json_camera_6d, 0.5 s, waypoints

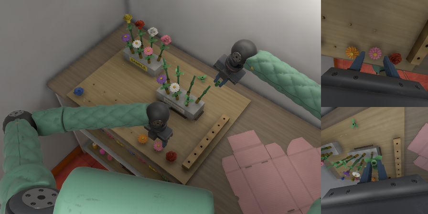R 238 -102 1249, -25 43 87, 73 67 -12, 17. L -8 139 1285, 1 56 83, 78 52 -35, 54. Base. Camera 2017, 0 -56 -83
{"right": {"position": [0.238, -0.102, 1.249], "rotation": [0.639, -0.602, 0.479, 0.728, 0.675, -0.123], "gripper": 0.017}, "left": {"position": [-0.008, 0.139, 1.285], "rotation": [0.630, -0.648, 0.428, 0.777, 0.521, -0.354], "gripper": 0.054}, "base": [0.000, 0.000, 0.000]}

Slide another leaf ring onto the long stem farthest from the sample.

{"right": {"position": [0.232, -0.102, 1.244], "rotation": [0.624, -0.611, 0.488, 0.737, 0.668, -0.106], "gripper": 0.016}, "left": {"position": [-0.009, 0.148, 1.290], "rotation": [0.630, -0.641, 0.439, 0.777, 0.521, -0.354], "gripper": 0.054}, "base": [0.000, 0.000, 0.000]}
